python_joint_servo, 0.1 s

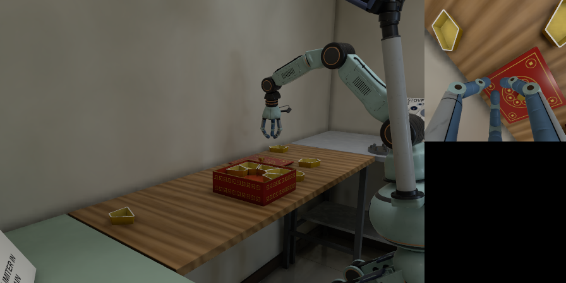R joints 6 28 77 -8 60 -118, 566 -97 125, 6 -15 -99, -43 89 -16, 20, tips 0 -19 146, 15 9 146, -15 9 147. Torso joints 180. Base. Camera -379 1378 447, 66 -73 -20, -74 -67 0
arm.servo_j([0.106, 0.494, 1.348, -0.147, 1.038, -2.056])
arm.gripper.move(0.020)
arm.move_thumb(0.000, -0.019, 0.146)
arm.move_index(0.015, 0.009, 0.146)
arm.move_middle(-0.015, 0.009, 0.147)
torso.move(0.180)
base.move(0.000, 0.000, 0.000)

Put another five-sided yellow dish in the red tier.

arm.servo_j([0.186, 0.577, 1.219, -0.124, 1.070, -2.149])
arm.move_middle(-0.015, 0.009, 0.146)
